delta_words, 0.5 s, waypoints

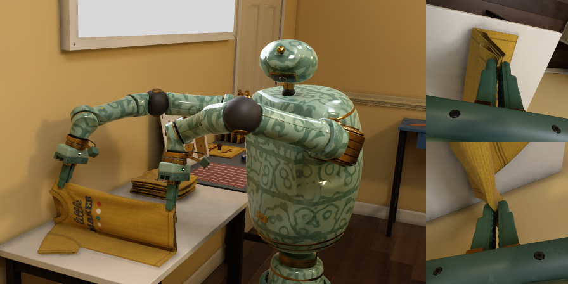R -442 534 1587, -29 95 -15, -39 -26 -88, 5. L -95 536 1434, -6 96 -25, -40 -26 -88, 5. Base. Camera 685, 1 23 97, 100 -4 0

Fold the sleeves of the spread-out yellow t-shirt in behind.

R right 12 down 30 away 27 tipnear 4 tipleft 2 open 2 L right 11 down 30 away 26 tipnear 4 tipleft 2 close 5 B500500500
